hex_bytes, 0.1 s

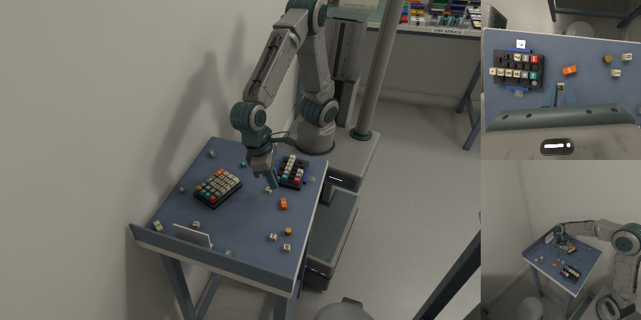R 68 644 630, 30 95 -5, -19 0 -98, 14. Base. Camera 1563, -3 66 75, 100 4 0

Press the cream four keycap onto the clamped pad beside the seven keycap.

83B75F81874E801A20FFF800800800
